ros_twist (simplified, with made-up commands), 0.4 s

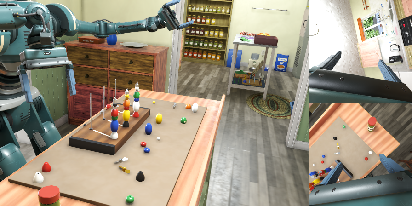R 400 -341 247, 31 -19 -93, -53 -85 0, 110. L 585 432 454, 85 -39 36, 51 41 -76, 110. Base. Camera 873 -1000 508, -26 91 -33, 95 29 6

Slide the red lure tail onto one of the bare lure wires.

right_twist: {linear: {x: 0.000, y: 0.000, z: 0.000}, angular: {x: 0.00, y: 0.00, z: 0.00}}
right_gripper: {position: 0.110}
left_twist: {linear: {x: 0.214, y: 0.034, z: -0.245}, angular: {x: -1.75, y: 1.23, z: 0.17}}
left_gripper: {position: 0.110}
cmd_vel: {linear: {x: 0.000, y: 0.000}, angular: {z: 0.000}}
